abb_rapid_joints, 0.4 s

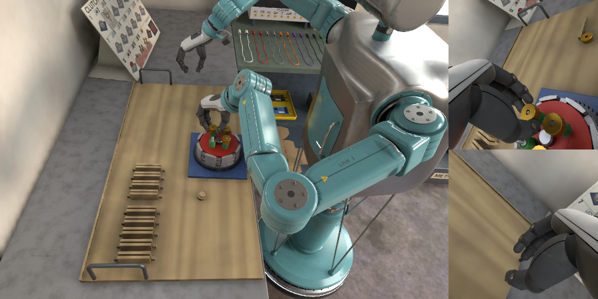R joints 114 61 -107 116 61 -64 64, 536 -271 969, 0 0 -100, 100 0 0, 26, tips 15 26 125, 24 68 125, 6 67 125. L joints 84 30 -75 120 54 -77 49, 466 20 961, 2 -1 -100, -79 61 -2, 22, tips 14 -28 124, 24 -67 125, 7 -63 126. Torso joints 263. Base. Camera 508 676 1552, -8 -69 -72, -100 4 8
T_ROB_R: MoveAbsJ [113.7,61.3,-106.8,116.5,61.0,-63.6,63.9], vmax, fine, tool0;
T_ROB_R: g_MoveTo 25.8;
T_ROB_R: Set_thumb [14.8,26.4,124.5];
T_ROB_R: Set_index [23.6,67.5,124.9];
T_ROB_R: Set_middle [6.4,67.0,125.3];
T_ROB_L: MoveAbsJ [84.3,30.3,-74.8,119.5,53.7,-77.2,48.7], vmax, fine, tool0;
T_ROB_L: g_MoveTo 21.7;
T_ROB_L: Set_thumb [14.3,-28.2,124.3];
T_ROB_L: Set_index [23.8,-66.6,124.9];
T_ROB_L: Set_middle [6.8,-63.1,125.6];
Set_torso [262.9];
Set_base [0.0,0.0,0.0];

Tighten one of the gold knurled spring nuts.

T_ROB_R: MoveAbsJ [113.7,61.4,-106.8,116.4,61.0,-63.6,63.8], vmax, fine, tool0;
T_ROB_R: g_MoveTo 26.2;
T_ROB_R: Set_thumb [14.4,26.7,124.7];
T_ROB_R: Set_index [23.8,67.7,124.9];
T_ROB_R: Set_middle [6.5,67.5,125.4];
T_ROB_L: MoveAbsJ [84.7,32.7,-73.4,110.8,75.2,-65.2,8.8], vmax, fine, tool0;
T_ROB_L: g_MoveTo 3.5;
T_ROB_L: Set_thumb [16.5,-35.4,122.8];
T_ROB_L: Set_index [22.8,-62.6,123.9];
T_ROB_L: Set_middle [6.5,-60.2,124.1];
Set_base [0.0,-0.2,0.0];
